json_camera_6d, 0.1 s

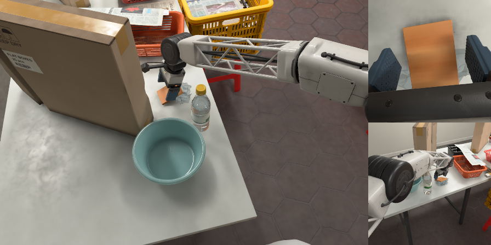R -66 -132 1034, -26 60 75, -35 -79 51, 88. Camera 1597, -4 -54 -84
{"arm": {"position": [-0.066, -0.132, 1.034], "rotation": [-0.899, 0.132, -0.418, -0.352, -0.786, 0.509], "gripper": 0.088}}

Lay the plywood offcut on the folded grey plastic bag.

{"arm": {"position": [-0.071, -0.122, 1.046], "rotation": [-0.898, 0.131, -0.419, -0.352, -0.786, 0.508], "gripper": 0.088}}
